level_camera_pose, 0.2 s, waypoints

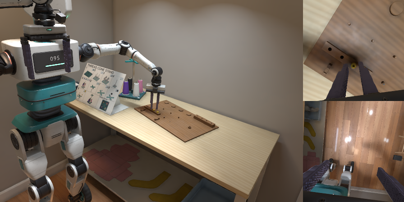R -357 244 794, 0 100 0, -63 0 -78, 128. L 61 654 1439, 0 100 0, 99 0 -15, 27. Base. Camera 701, 2 39 92, 100 -6 0
R411561448500600500437500422128 L515664610500600500599500485027 B500500500

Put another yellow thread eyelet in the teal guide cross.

L515664609
